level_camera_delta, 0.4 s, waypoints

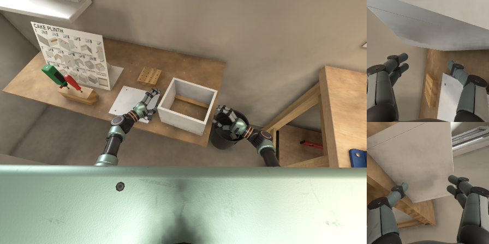R 172 686 358, -82 4 57, 12 -96 24, 80, tips 0 -49 146, 12 48 146, -12 48 146. L -135 682 456, 66 16 73, 1 97 -23, 79, tips 0 49 146, 12 -48 147, -12 -48 147. Base. Camera 773, 0 91 42, 100 0 0

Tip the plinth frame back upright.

R498503502501501499499t500500500i500500500m500500500 L508505501502501498501t500500500i500500500m500500500 B500500500
